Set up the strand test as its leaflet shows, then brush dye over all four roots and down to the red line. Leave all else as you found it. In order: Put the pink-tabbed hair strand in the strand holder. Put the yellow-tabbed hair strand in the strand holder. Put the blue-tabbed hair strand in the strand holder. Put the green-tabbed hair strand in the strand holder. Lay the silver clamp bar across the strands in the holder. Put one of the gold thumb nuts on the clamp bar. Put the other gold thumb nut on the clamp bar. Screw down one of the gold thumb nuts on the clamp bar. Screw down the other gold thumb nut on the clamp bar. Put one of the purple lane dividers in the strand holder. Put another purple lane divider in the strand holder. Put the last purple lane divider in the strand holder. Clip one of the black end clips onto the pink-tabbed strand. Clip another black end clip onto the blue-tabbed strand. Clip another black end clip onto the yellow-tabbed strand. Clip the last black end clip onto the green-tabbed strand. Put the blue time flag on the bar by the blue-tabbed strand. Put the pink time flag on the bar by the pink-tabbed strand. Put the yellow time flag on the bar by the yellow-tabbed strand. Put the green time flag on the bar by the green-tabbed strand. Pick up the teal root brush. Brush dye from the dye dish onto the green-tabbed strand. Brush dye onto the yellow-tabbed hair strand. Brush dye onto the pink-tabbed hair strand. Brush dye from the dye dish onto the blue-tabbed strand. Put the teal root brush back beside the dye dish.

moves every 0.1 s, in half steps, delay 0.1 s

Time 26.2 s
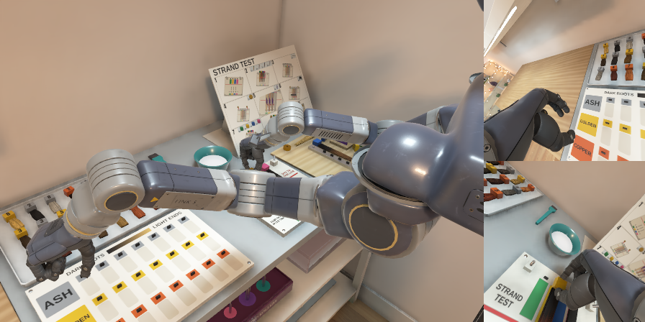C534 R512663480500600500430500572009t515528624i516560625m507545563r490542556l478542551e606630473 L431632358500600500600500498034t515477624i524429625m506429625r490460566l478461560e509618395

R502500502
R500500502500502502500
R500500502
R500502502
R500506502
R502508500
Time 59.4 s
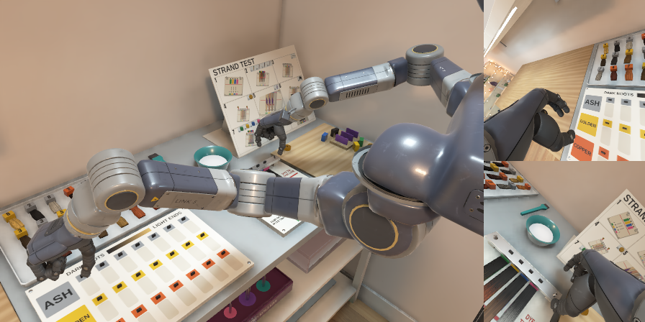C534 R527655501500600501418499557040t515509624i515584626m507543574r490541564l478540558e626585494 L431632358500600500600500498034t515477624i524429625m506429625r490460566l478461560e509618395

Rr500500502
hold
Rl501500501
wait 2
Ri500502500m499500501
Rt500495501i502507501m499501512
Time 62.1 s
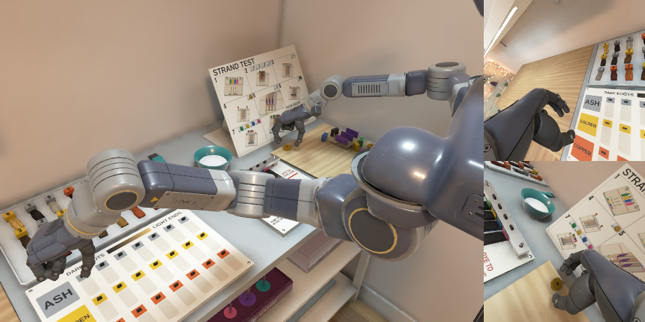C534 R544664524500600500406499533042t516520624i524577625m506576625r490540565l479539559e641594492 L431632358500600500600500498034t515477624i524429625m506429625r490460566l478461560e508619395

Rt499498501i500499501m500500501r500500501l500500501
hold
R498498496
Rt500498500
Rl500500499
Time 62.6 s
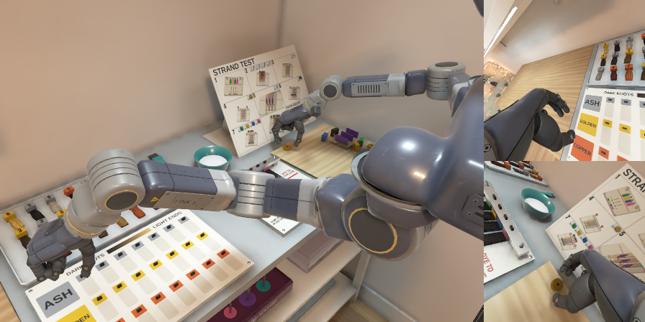C534 R543664524500600500406500533043t515518625i524576626m506576626r490540566l479539560e641594492 L431632358500600500600500498034t515477624i524429625m506429625r490460566l478461560e508619395

hold
hold
R504508500498506500500t500506500i500494500m500495500
R504518500498510500500
R502520498500508500500i500493500m500494500
R500516498t500505500i500493500m500494500
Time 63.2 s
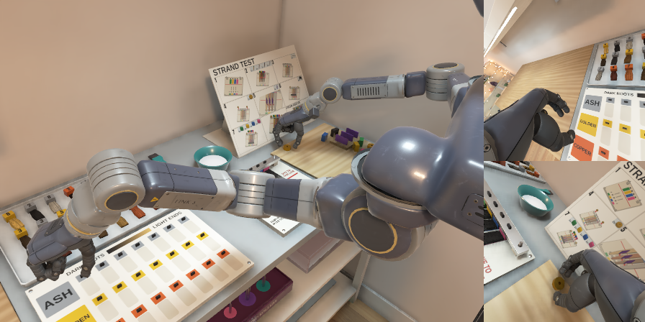C534 R544667524500600500408500538033t515523625i524570626m506571626r490540566l478539559e640595492 L431632358500600500600500498034t515477624i524429625m506429625r490460566l478461560e508619395

R502510498t500505500i500493500m500494500
R502504498t500505500i500493500m500494500
Rt500505500i500493500m500494500
Rt500501500i500498500m500494500
Ri500499499m500494500
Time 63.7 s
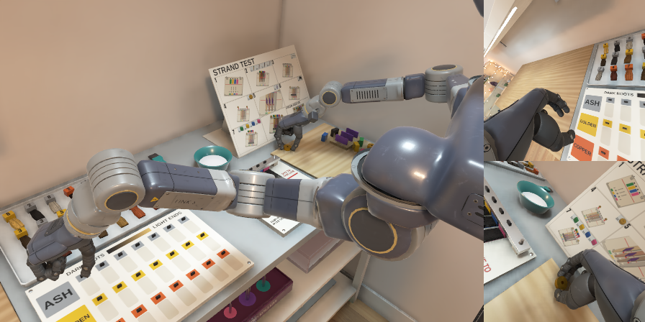C534 R544669524500600500408500538021t514526625i524562627m506563626r490540566l478539559e640596492 L431632358500600500600500498034t515477624i524429625m506429625r490460566l478461560e508619395

Rt501507498i499495498m500498498r500500499
Rt501515496i499491497m500497497r500500497l501500498
Rt501517496m499496497
Rt501515496r500500497l501501497
R500494496r500500497
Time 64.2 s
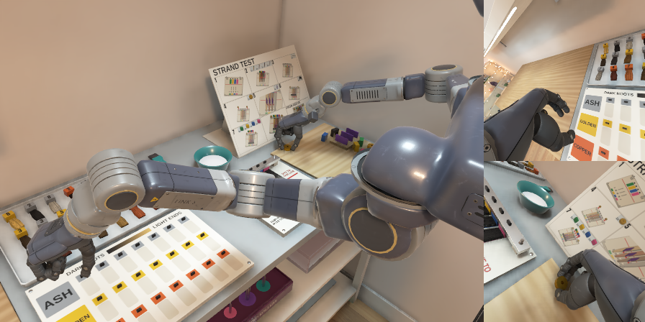C534 R544669524500600500408500538019t514528624i524561626m506562625r490540563l479539557e640596492 L431632358500600500600500498034t515477624i524429625m506429625r490460566l478461560e508619395

R491478486500496500500r500500497l500500498
R479458473500492500500i498491498r500500497l500500498
R460440448500486500500e478464507
R443430427500480500500r500501497l500501498e464460508
R430450411500474500500e450476506
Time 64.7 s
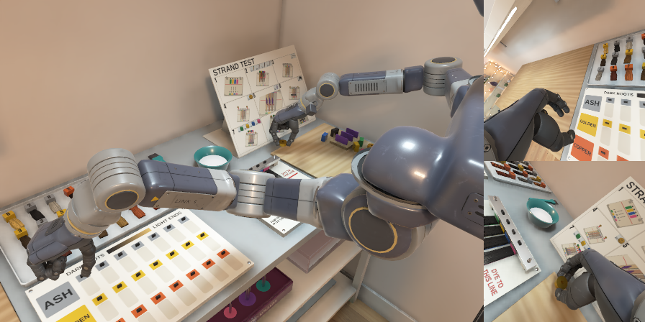C534 R535657513500600500404500528019t514528624i524562626m506562625r490541559l479540554e636589493 L431632358500600500600500498034t515477624i524429625m506429625r490460566l478461560e508618395

R426476405500472500500t502513497r500501497l500501498e436488505
R424492403500472500500e428498501
R424496403500472500500e422510496
R424498403500472500500r499501499l500501499e417512490
R426498403500472500500e419512486
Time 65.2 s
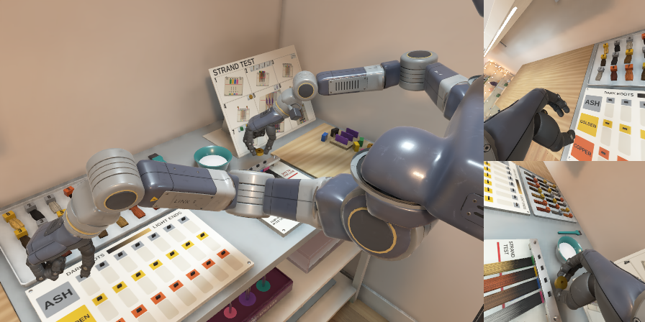C534 R513653487500600500400500501019t514528625i524562626m506562625r490542557l478541552e616588493 L431632358500600500600500498034t515477624i524429625m506429625r490460566l478461560e509618395

R432500409500474502500e419516482
R438502421500476502500e431516479
R455510444500482502500e445514480
R476518465500490500500
R491510484t503515496i498490496r500501499
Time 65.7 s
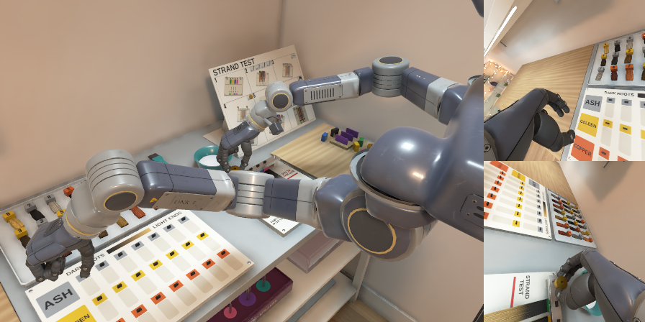C534 R499656468501600500402501482019t514528625i524562626m506562625r490542556l478542551e600592488 L431632358500600500600500498034t515477624i524429625m506429625r490460566l478461560e508619395

R500502494
R502498500500500502500i498490497
Rt502515496
hold
hold
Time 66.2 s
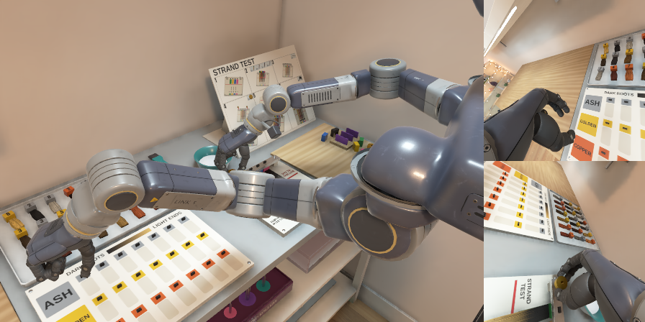C534 R498657468500600500402500482019t515528625i524562626m506561625r490543556l478542551e599592488 L431632358500600500600500498034t515477624i524429625m506429625r490460566l478461560e508619395

hold
R504498500
hold
hold
R502498500
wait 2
R502500500498500498500
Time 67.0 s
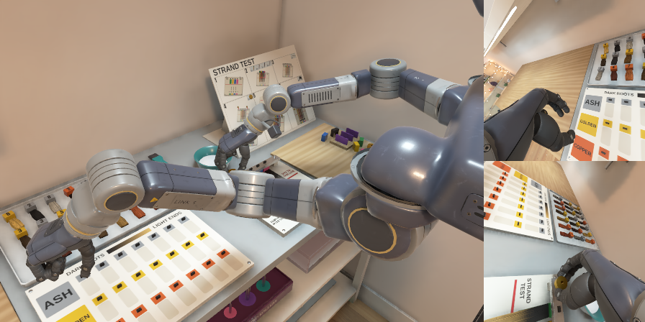C534 R498657468500600500402500482019t515528625i524562626m506561625r490543556l478542551e599592488 L431632358500600500600500498034t515477624i524429625m506429625r490460566l478461560e508619395

R500502500496500498500
R500506500
R502512500
R502514500
R502512500
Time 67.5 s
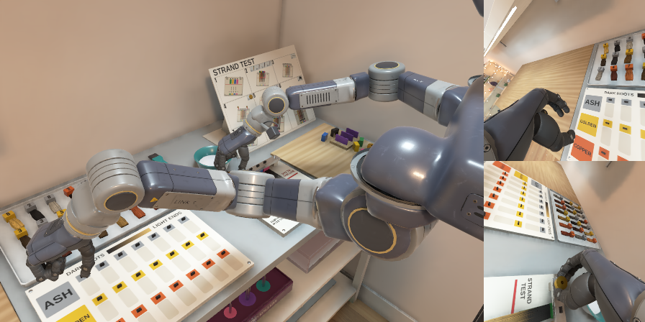C534 R498659468501600498402500482019t515528625i524562626m506561625r490543556l478542551e599595487 L431632358500600500600500498034t515477624i524429625m506429625r490460566l478461560e508619395

R502506500
hold
Rt501516496i498488496m501495499
Rt501513496i498490496m501497499
Rt501510497i499492497 Lt500499500i500501500
Rt500503499i500498499m499499499 Lm500501500
R504502500t500499500i500501501m499501500 L502496500
Rt500498500i500502500m499502500
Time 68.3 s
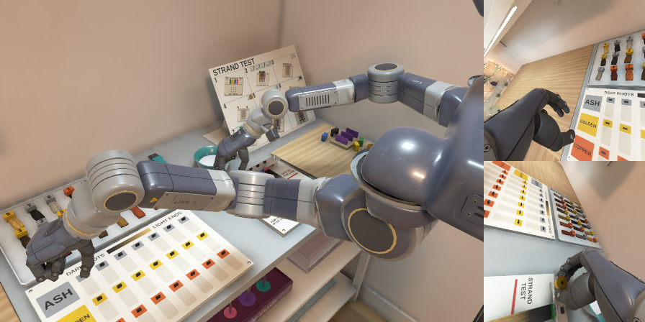C534 R498660468501600498402500482020t514527624i524563626m506562625r490543556l478542551e599595487 L431632358500600500600500498032t515477624i524430625m506429625r490460566l478461560e508619395

R502498500t500497500i499503500m500504500
R502494498t500496500i499504500m500504500
R504490498t500490500i499515499m500512500r500498504l501498503
R508476502500504500500t501493500i500512499r500499504l500499503
R516464507500510500500i500507499r500498507l500499504e514470509 L504496502
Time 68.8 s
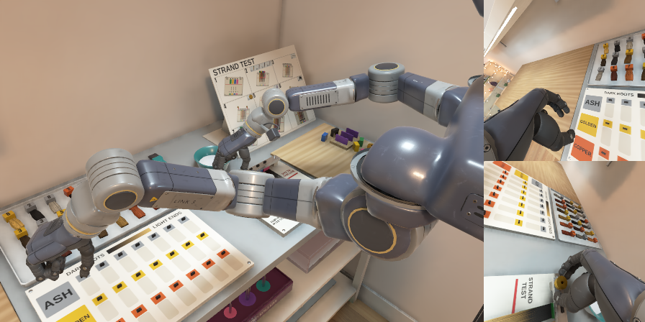C534 R498658468501600498401501483041t514518624i523575626m506573625r490541559l478541553e600594488 L431632358500600500600500498032t515477624i524430625m506429625r490460566l478461560e508618395

R535464516500524500500m501503500l500499502e535458516 L513482511500504500500
R557470525500538500500r500500504l501498504e549452520 L521470527500510500500
R576482537500552500500r500500502e563448519 L537474554500516502500
R588494544500560500500r500500502l501499503e567456515 L552486582500524500500
R592498546500564500500r500500502e567472511 L562494597500528500500
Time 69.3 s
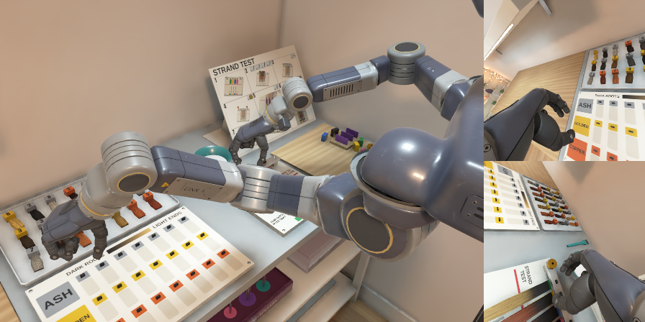C534 R515652477500600499402500522044t515517624i523576625m507576625r490540564l479539558e614581492 L438627370500600500599500486032t515477624i524430625m506429625r490460566l478461560e514618400

R592500544500566500500e562482507 L565496603500530500500
R590500544500564500500r500500501l500500501e554490504 L567498603500532500500
R588500544500564498500e548496502 L567500603500532498500
R590500544500566498500e544500500 L565500603500532498500
R590500544500566498500e546500500 L565498603502532500500
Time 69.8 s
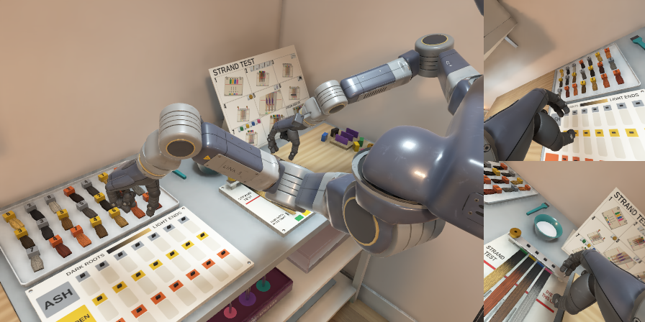C534 R540652490499600499434500575044t515517624i523576625m507576625r490540566l478539560e631578493 L457627399500600499590500457032t515477624i524430625m506429625r490460566l478461560e534623407

R590500544500564498500e542500498 L565498603502532500500
R590500544500564498500e538500496 L565500603500532500500
R590500544500566498500e536500496 L565504603500532500500
R590500544500566498500e530500495 L565512603502532498500
R590500542500564498500e534502494 L565530603502532498500
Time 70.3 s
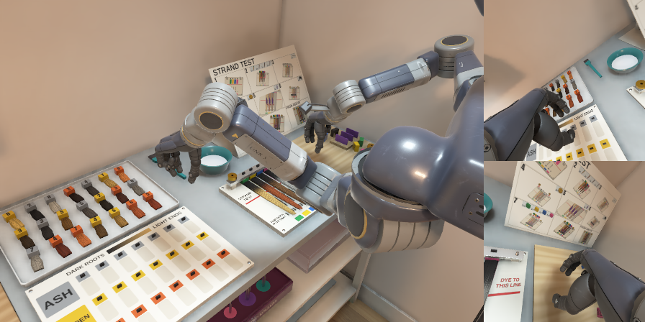C534 R565652503498600500490500599044t515517624i523576625m507576625r490540566l478539560e642578492 L475628429500600500573500431032t515477624i524430625m506429625r490460566l478461560e550625409

R590500542500564498500e530504493 L565550603502532500500
R588500544500564498500e528504493 L565562603502532500500
R588500544498564498500e530506493 L565568601500530500500
R588498542500564498500e528506493 L560568593502528500500
R590500542500564498500e528508491 L554568584502526500500
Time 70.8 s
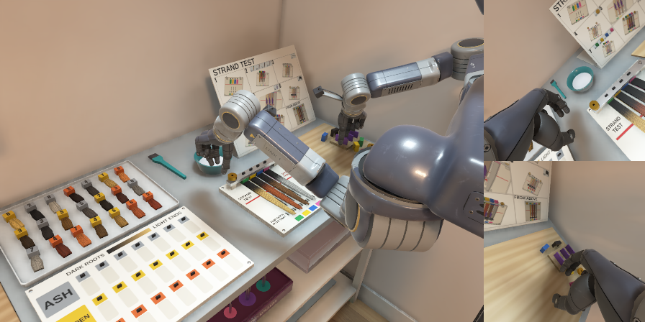C534 R590652516499600500550501587044t515517624i523576625m507576625r490540566l478539560e652579490 L493645458500600499549499413032t515477624i524430625m506430625r490460566l478461560e562631403

R590508542500564498500e528514491 L537552560502520500500
R586518544500562498500e522520493 L522532535502512500500
R580536540500558498500e516532495 L509514514
R572550533500550500500e506536498
R551544522500536500500
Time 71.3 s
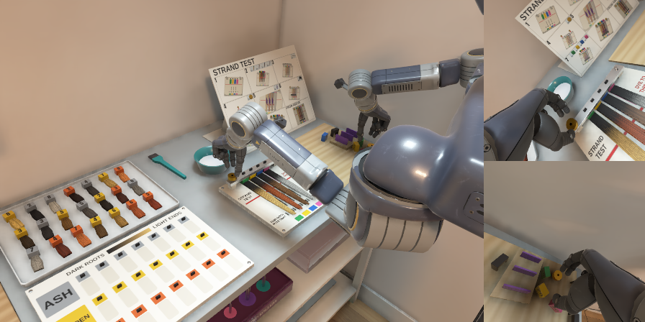C534 R614660527499600499589501546044t515517624i523576625m507576625r490540566l478539560e658585487 L499654468500600500540500408032t515477624i524430625m506430625r490460566l478461560e563634402

R531528513502522498500
R514512503502510498500
R504502500
R500498498500500500500
hold
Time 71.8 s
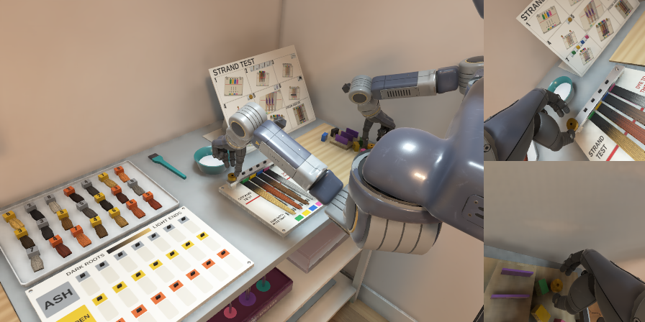C534 R618664530500600500593500536044t515517624i523576625m507576625r490540566l478539560e659588487 L499654468500600500540500408032t515477624i524430625m506430625r490460566l478461560e563634402

hold
hold
R498498496
hold
R498498496
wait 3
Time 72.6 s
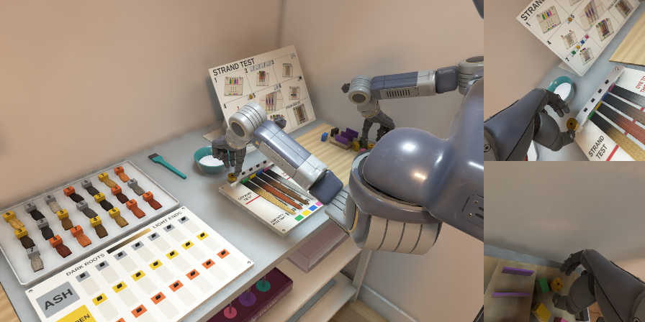C534 R617664529500600500593500536044t515517624i523576625m507576625r490540566l478539560e658588487 L499654468500600500540500408032t515477624i524430625m506430625r490460566l478461560e563634402

R500504498500482500500t500505500i500495500m500495500 L498500496500480500500t500498500i500502500m500501500
R502510498502468500500 L498500496500458500500t500493499i500504499m500504499r500500498l501500498
R502514496502476500500t500505500i500495500m500495500 L500500498500450500500t500498500i500502500m500501500r500500499l501500500
R500514496t500504500i500495500m500495500 L502500498500446500500t500501500i500499500r500500501
R500512498t500504500i500495500m500495500 L500502498500444502500r500500501e524488499
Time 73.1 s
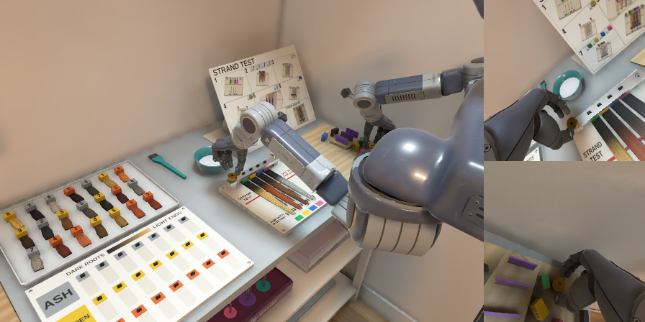C534 R618667529500600500586500551032t515523624i523570625m507570625r490540566l478539560e661589486 L499654467501600500570500429026t515473624i524432625m506431625r490460565l479461559e568634401

R498508498t500504500i500495500m500495500 L498502500500446502500i500499500
R500502498t500504500i500495500m500495500 L500508498500450500500
Rt500504500i500495500m500495500 L500514496500458500500
Rt500504500i500495500m500495500 L500520498502474500500
R500496498t499500500i500499500m500495500 L500522498
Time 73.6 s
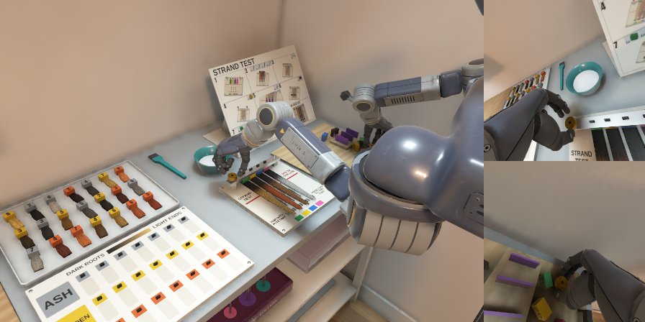C534 R618669529500600500586500551021t515527625i524563626m507563625r490540566l478539560e661589486 L498657468500600500593500463029t515475624i524431625m506431625r490460566l479461560e571632401

Rt500505499i500498499m500499499 L500514496
Rt501512497i499495498m499497498r500500497l501501498 L500504496
Rt502517495i499493498m499495497
R498494496500498500500r500500497l501501497
R492478494500492500500t501515496i499491498m500493498r500500497l501500497
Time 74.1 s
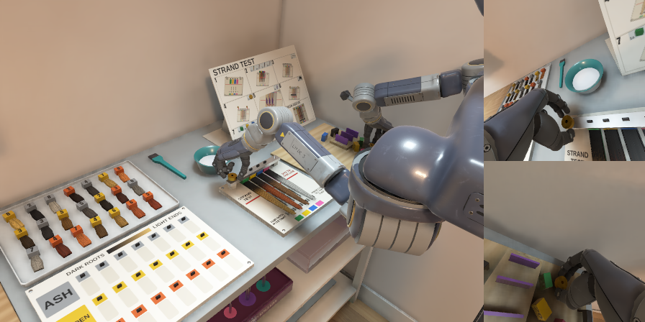C534 R617668529500600500586500551018t515529624i524564626m506562625r490540563l479540557e661589486 L498659468500600501593500463029t515475624i524431625m506431625r490460566l479461560e571633400

R482458491500482500500i499490497m500493497r500500497
R463436484500464500500r500500497l500500498e506454498 Le500498502
R447426478500448500500t502515496m500493497r500500497l500500498e508444496
R439446475500438500500t502517495i498491497l500500498e504458496
R433474473500434500500r500501497l500501498e500476498
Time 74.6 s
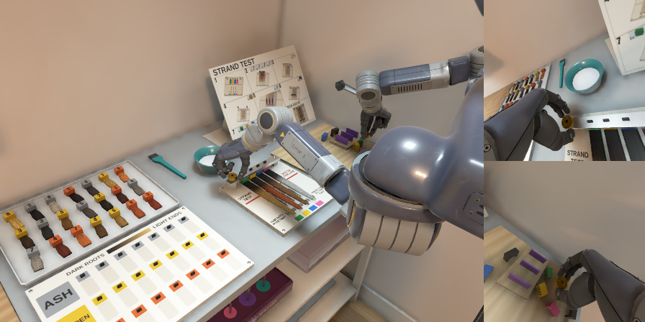C534 R606654525500600500560500580018t515529624i524562625m506561625r490540559l479540554e662578485 L498659467500600501593500463029t515475624i524431625m506431625r490460566l479461560e571633400

R431490475500434500500l500501498e498486500
R431496475500432502500e502490498
R433498473500432502500e502494498
R433498471500432500500r500501499l500501499e498496500
R431498473500432500500e496496502
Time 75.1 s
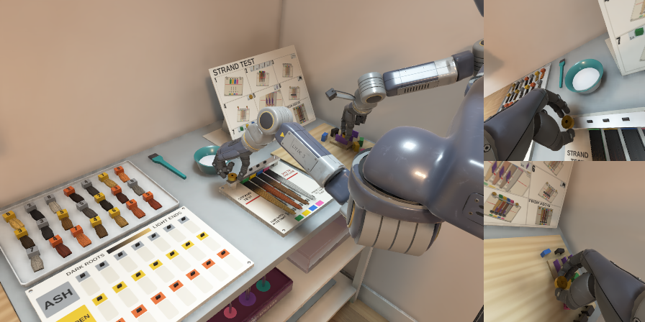C534 R587653518500600500498500600018t515529624i524563625m506561625r490541557l478541552e662575485 L498659468500600501593500463029t515475624i524431625m506431625r490460566l479461560e571633400

R431498473500432502500e492496502
R433498473500432502500r499501499e492496502
R433496473500432502500e486496505
R431496475500434502500e476494509
R431498475500434500500e472488511
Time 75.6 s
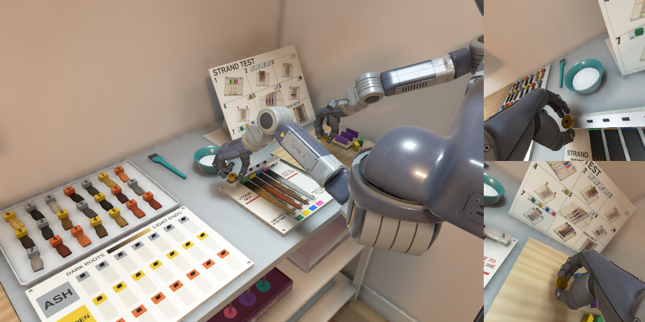C534 R567652512500600500438500578018t515529624i524563625m506561625r490543556l478542551e658573487 L498659468500600501593500463029t515475624i524431625m506431625r490460566l479461560e571633400

R433500473500432500500e461492514
R433498473500432502500e461498514
R433496475500432502500e461518516
R435496475502434500500
R433498473502434500500
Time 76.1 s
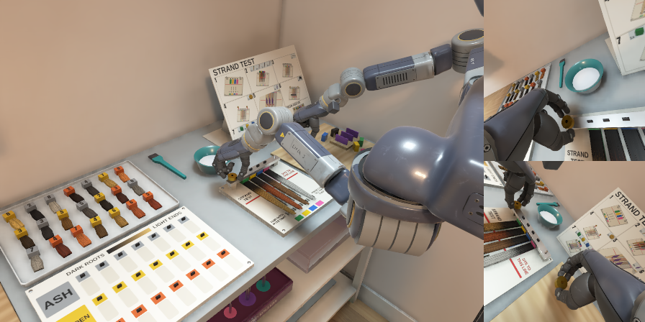C534 R548652505500600500403500525018t515529624i524563625m506561625r490543556l478542551e647576491 L498659468500600501593500463029t515475624i524431625m506431625r490460566l479461560e571633400

R433500473500432500500
R437502475500434502500
R443506477500440502500e426550507
R457514480502456500500e436532503
R473520487502472500500e460530498
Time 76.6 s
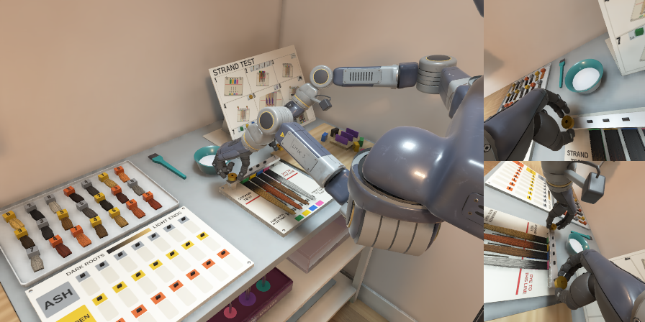C534 R532654499500600500405500469018t515529624i524563625m506561625r490543556l478542551e631592493 L498659468500600501593500463029t515475624i524431625m506431625r490460566l479461560e571633400

R490514492e476518499 L502498498
R498504496500496502500
hold
hold
R500498500500502498500t503517495i498490497
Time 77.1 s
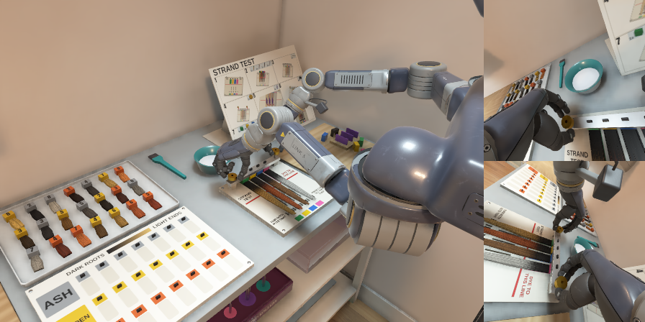C534 R531657499499600500407499463018t515529624i524563625m506561625r490543556l478542551e628595493 L498659468500600501593500463029t515475624i524431625m506431625r490460566l479461560e571633400

R500500502500500496500
R500504500
R500508496
R500512496
R500510498
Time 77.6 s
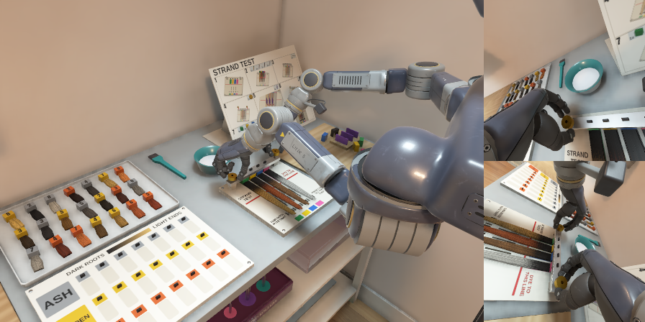C534 R530659499501600499407501463018t516529624i524563625m506561625r490543556l478542551e627595493 L498659468500600501593500463029t515475624i524431625m506431625r490460566l479461560e571633400

hold
hold
R502500498
hold
Rt502518494i498489496 Lt500497500i500504500m500504500
R502496498t502519494i498488496m499492497 Lt500496500i500505500m500505500
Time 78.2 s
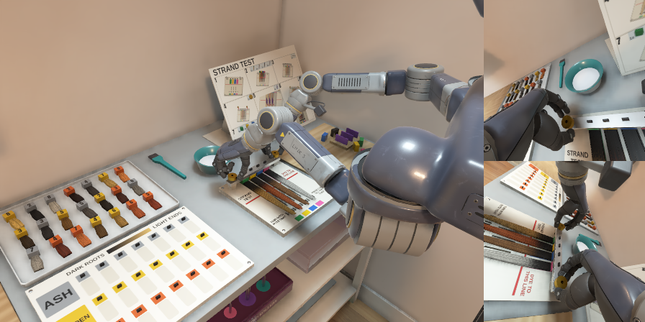C534 R530660499501600499407501463018t516529624i524563626m506562625r490543556l478542551e627596493 L498659468500600501593500463029t515475624i524431625m506431625r490460566l479461560e571633400

R502494498502500500500 L500498496i500505500
R500496498 Lt500497500i500505500m500505500
L500500496t500501500i500505500m500505500
R500496498502502500500 Lt499500500i500501500m500501500
Lt500492498i499503499m500503498r500500499l500500499
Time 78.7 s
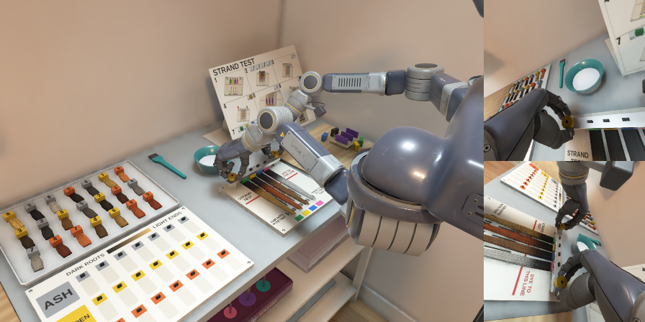C534 R530660499501600500407501463018t516529624i523563625m506561625r490543556l478542551e627596493 L498659468500600501593500463021t516473624i524437626m506436626r490460566l479461560e571633400

Lt501483496i499506498m500506497r500500497l500500497
R500496498500504502500 L502500498500506500500t502480494i498509497m500509496
R502498498502532500500 L502502498498542500500r500500497l501500497
R502498498502560500500e518452505 L502502496500578500500t501481494i498511497m500511496r500500497l501500498
R500498498500562500500e504426506 L500502496500584500500r500500497l501500498
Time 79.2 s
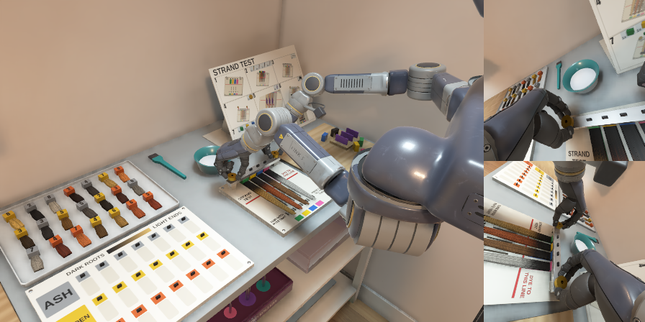C534 R530660499501600501402501480018t516529624i523563625m506561625r490543556l478542551e630591494 L498660468500600500583500444018t516470624i523437625m506436625r490460563l479461556e569635398

R500498498500556500500 L500502496500576500500r500500497l500500498
R502498498500554500500 L502502496500570500500m499510496r500500497l500500498
R502500498500552500500t501519494 L502502496500568500500e460494510
R502500498500550500500e482484499 L502502496500568498500r500499498l500499498
R502500496500554500500e498536504 L502502496500572498500
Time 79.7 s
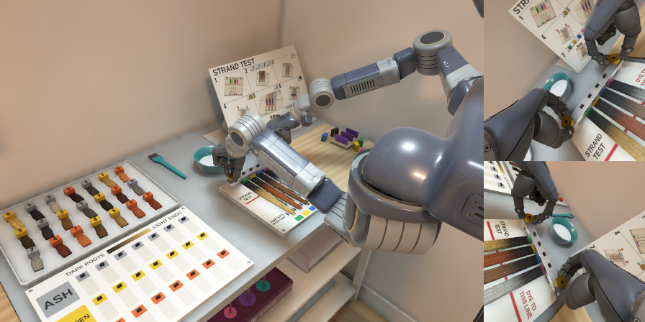C534 R531660499501600501405501532018t515529624i523563625m505561625r490543556l478542551e626575493 L498659467500600500527500404018t516470624i523438626m506437625r491460559l479460553e559635400

R502498498500564500500e486546503 L502502496500584500500
R502498500502572500500 L502502496500594500500r499499499l500499499e421468526
R502498498502576500500 L502502496500600498500
R500500498500576500500 L500502496500600498500
R502498500500576500500 L500500496500598500500t500481494i499509497r500499499l500499499
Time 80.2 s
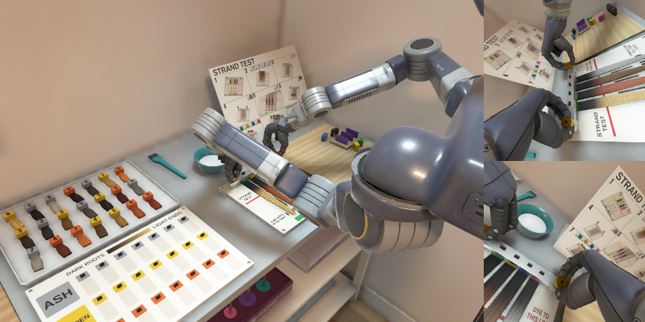C534 R531660499500600501443500582017t515529624i523563625m505561625r490543556l478542551e617583493 L498660467500600500445500416017t516470624i523438626m506437625r490459557l478459552e538626406

R502498498500568500500e437514489 L502502496500590500500
R502498498500542500500 L502502494500554500500
L502500494500518500500
L502500496
hold
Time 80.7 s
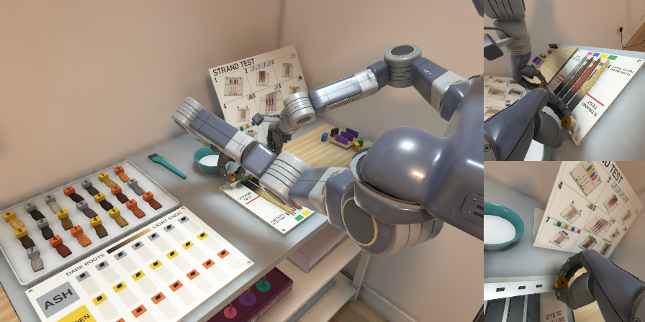C534 R531660499500600500480500598017t514529624i523563625m505561625r490543556l478542551e609585491 L498660467500600501410500456017t515470624i524439625m506437625r490458556l478458551e528618408

Rt502514496i499491497m500495498 Lt501486496i499507498m500507498r500499500
R502496500t501505499i500497499m500498499 L502498496t500495499i500502499m500503499
R502496500500494500500t500499500i500501500m500501500 L504498496500492500500t500501500i500499500m500499500r500501500
R500496500500460500500t500498500i499502500m500502500 L504498498500460500500t500502500i500498500m500498500r500501500
R500498498500426498500t500498500i499504500m500504500e561486511 L504498498500426500500t500503500i500497500m500497500e564546493
R502498498500412500500t500498500i500504500m500504500 L504500498500412500500t501503500i500496500m500497500
